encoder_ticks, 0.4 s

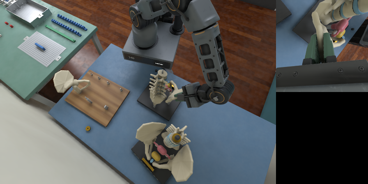R joints -50 41 93 -23 80 -71, 378 265 251, -3 -63 -78, -73 -52 45, 10. Torso joints 551. Base. Camera 655 202 868, -36 -19 -91, -31 95 -7
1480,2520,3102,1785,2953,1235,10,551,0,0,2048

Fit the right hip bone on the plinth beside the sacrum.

1480,2530,3100,1784,2946,1237,0,551,0,0,2048
